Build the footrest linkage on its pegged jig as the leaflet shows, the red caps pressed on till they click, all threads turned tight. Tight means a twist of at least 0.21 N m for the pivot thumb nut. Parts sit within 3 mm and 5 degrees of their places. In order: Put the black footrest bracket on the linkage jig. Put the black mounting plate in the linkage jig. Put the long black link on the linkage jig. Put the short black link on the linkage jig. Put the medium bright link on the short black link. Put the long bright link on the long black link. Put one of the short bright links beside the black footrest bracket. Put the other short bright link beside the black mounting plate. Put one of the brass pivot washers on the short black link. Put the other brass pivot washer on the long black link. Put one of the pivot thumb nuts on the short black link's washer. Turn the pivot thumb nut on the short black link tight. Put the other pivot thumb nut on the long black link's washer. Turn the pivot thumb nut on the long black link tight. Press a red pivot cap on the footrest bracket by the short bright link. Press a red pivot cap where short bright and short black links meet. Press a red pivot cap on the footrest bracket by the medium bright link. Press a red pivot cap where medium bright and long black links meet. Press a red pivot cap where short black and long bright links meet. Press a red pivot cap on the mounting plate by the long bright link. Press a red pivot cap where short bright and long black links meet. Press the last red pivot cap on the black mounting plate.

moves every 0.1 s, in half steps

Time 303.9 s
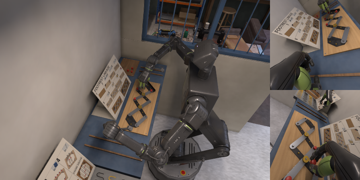C545 R529762521500600500438500422009t514534624i524556625m506560625r490543556l478542551e592708599 L474755412500600500516500401018t517476606i517430608m506457574r490460566l479461560e538741370

R549498403498484499500
R546508412
R538526427500498500500
R526538450
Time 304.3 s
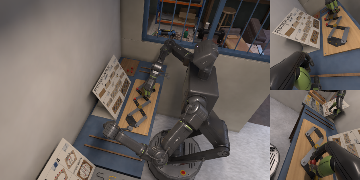C545 R537766504500600500442500418009t514534624i524556625m506560625r490543556l478542551e580712594 L474755412500600500516500401018t517476606i517430608m506457574r490460566l479461560e538741370

R512540477
R506530496
R504514501
hold
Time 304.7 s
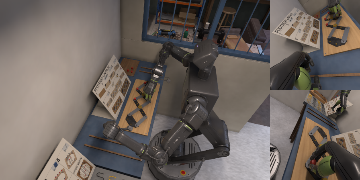C545 R538771502500600500442500419009t514534624i524556625m506560625r490543556l478542551e578716593 L474755412500600500516500401018t517476606i517430608m506457574r490460566l479461560e538741370

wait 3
R501498503
hold
R501498503
hold
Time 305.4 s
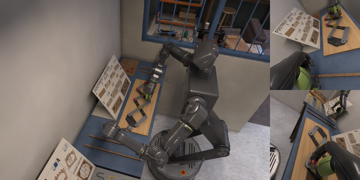C545 R538771502500600500442500419009t514534624i524556625m506560625r490543556l478542551e578716593 L474755412500600500516500401018t517476606i517430608m506457574r490460566l479461560e538741370

Rt501513496i499493498
hold
R502502501
R504506501e500500500
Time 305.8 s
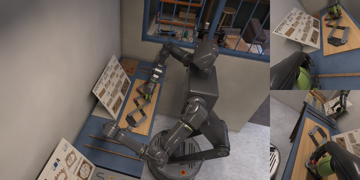C545 R538772502500600500442500419009t514534624i524556626m506560625r490543556l478542551e578716593 L474755412500600500516500401018t517476606i517430608m506457574r490460566l479461560e538741370

R504508499e498500499
R504506499e498500499
R504506501
R504506501
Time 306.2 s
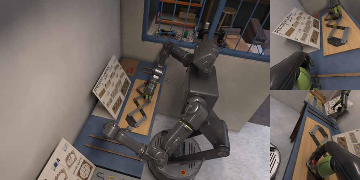C545 R538773502500600500442500419009t514534624i524556626m506560625r490543556l478542551e578717593 L474755412500600500516500401018t517476606i517430608m506457574r490460566l479461560e538741370

R502508501
R502508501
R502506501
R502506501
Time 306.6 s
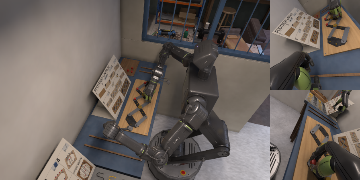C545 R538775502500600500442500419009t514534624i524556626m506560625r490543556l478542551e578718593 L474755412500600500516500401018t517476606i517430608m506457574r490460566l479461560e538741370

R502504501
hold
hold
Rt502515495i498492497m500492496
R502500501t503521492i497489496m500489495
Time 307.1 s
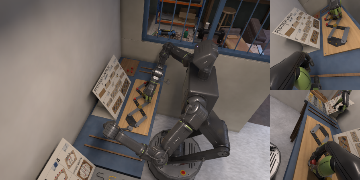C545 R538776502500600500442500419009t514534624i524556626m506560625r490543556l478542551e578718593 L474755412500600500516500401018t517476606i517430608m506457574r490460566l479461560e538741370

Rt503522492
R502502501t503523492i497488496
R502502501i497488495m499489495
R502502501
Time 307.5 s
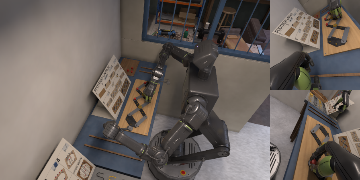C545 R538776502500600500442500419008t513535624i524555626m506560625r490543556l478542551e578718593 L474755412500600500516500401018t517476606i517430608m506457574r490460566l479461560e538741370

R502504501t504520493i497490496
R501506503t505522492i497489496
R501506503t505522491
R501508503
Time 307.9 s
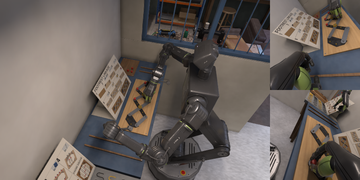C545 R538777502500600500442499418008t514535624i523556626m506559625r490543556l478542551e578719593 L475755412500600500516500401018t517476606i517430608m506457574r490460566l479461560e538741370

R501510503i498488495
R501510503
R501512503
R503514503
R502498501500500500500
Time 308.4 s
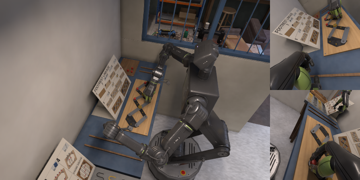C545 R538777502499600499442499418007t514534624i524554625m506558624r490543556l478542551e579719593 L475755412500600500516500401018t517476606i517430608m506457574r490460566l479461560e538741371

R501498503
hold
R502500501502500501500
hold
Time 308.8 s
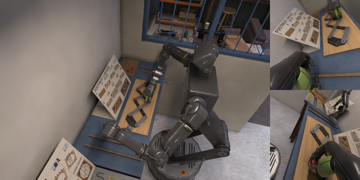C545 R538777502499600499442499418007t514534624i524554625m506558625r490543556l478542551e579719593 L474755412500600500516500401018t517476606i517430608m506457574r490460566l479461560e538741370

hold
R503494503
R503490503
R502488501
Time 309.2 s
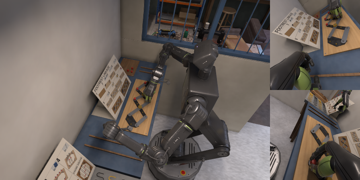C545 R538776502500600500442500418008t514534624i524555626m506559625r490543556l478542551e579719593 L474755412500600500516500401018t517476606i517430608m506457574r490460566l479461560e538741370

R502488501
R502490501500500500500
hold
hold
R502496501t502517494i498491496m500492496
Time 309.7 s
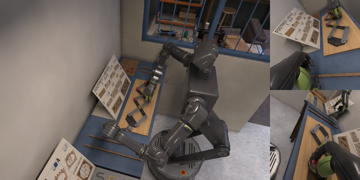C545 R538775502500600500442500418008t515535624i524555626m506559625r490543556l478542551e578718593 L474755412500600500516500401018t517476606i517430608m506457574r490460566l479461560e538741370

Rt501506499i499497499m500497499
Rt500499500i500501500m500501500
R502492501t500497500i500503500m500503500
R502482501t500496499i500504499m500504499
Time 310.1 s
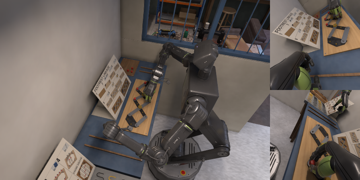C545 R538774502499600500442500418013t515532624i525558626m506562625r490543556l478542551e578718593 L474755412500600500516500401018t517476606i517430608m506457574r490460566l479461560e538741370

R501468504t500493499i500511499m500507499r500498504l500498504
R494450517t500496500i499509500m500504500l500499503
R484438533r500498507l501498506
R471452560r500500504l500500503
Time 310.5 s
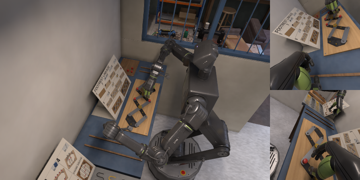C545 R535764507499600500442500418025t515527624i524567625m506567625r490541562l478540556e581712595 L474755412500600500516500401018t517476606i517430608m506457574r490460566l479461560e538741370

R456474582r500500504l500500503
R448490594500502500500i500499500l500500502
R445496595500506500500r500500502
R447498596500516500500r500500502
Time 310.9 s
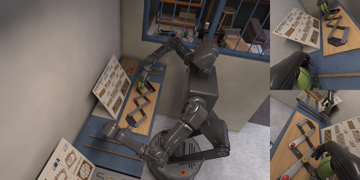C545 R524762527500600500439500421024t515527624i524566625m506567625r490541565l478540558e590709599 L474755412500600500516500401018t517476606i517430608m506457574r490460566l479461560e538741370

R451500597502526501500l501500501
R455500597502530501500r500499501e530490511
R459498600500532500500
R460496601500534500500l500499501
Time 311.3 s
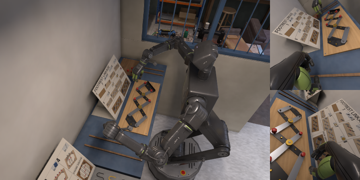C545 R515762549500600500423500436024t515527624i524566625m506567625r490540566l479540559e597708601 L474755412500600500516500401018t517476606i517430608m506457574r490460566l479461560e538742370

R460498601502532501500
R460498601502532501500
R462498601502532501500
R464498602502532501500
